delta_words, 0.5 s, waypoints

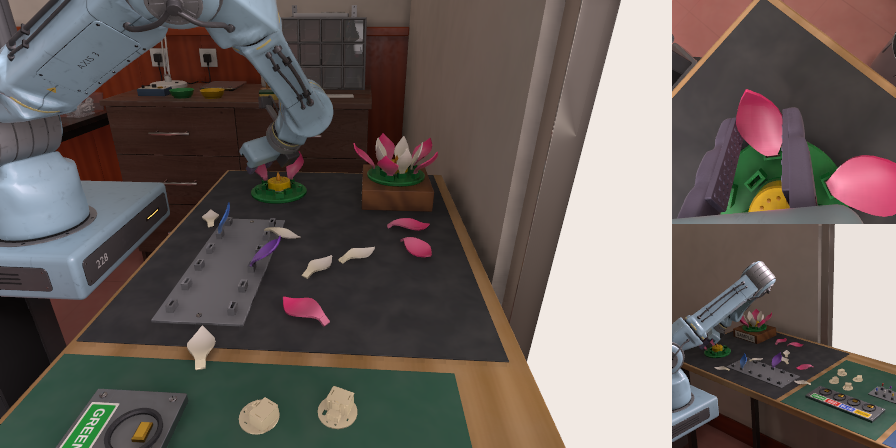R -148 278 857, -49 69 53, 69 -6 72, 31. Camera 324, 0 44 90, 100 0 0

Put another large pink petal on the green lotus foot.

R up 1 tipaway 0 close 11
